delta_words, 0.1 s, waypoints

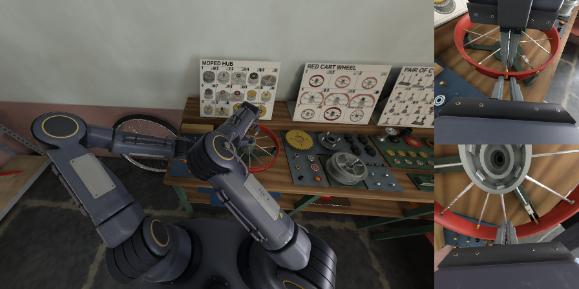R 60 598 427, -27 95 -13, 43 0 -90, 2. L 13 606 402, 67 67 32, 44 -1 -90, 13. Base. Head 5 52. Camera 679, 0 79 61, 100 0 0

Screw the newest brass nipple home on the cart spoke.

R left 1 down 1 tipright 1 close 2 L left 2 up 4 away 5 tipaway 1 close 1 B500499500 E498500
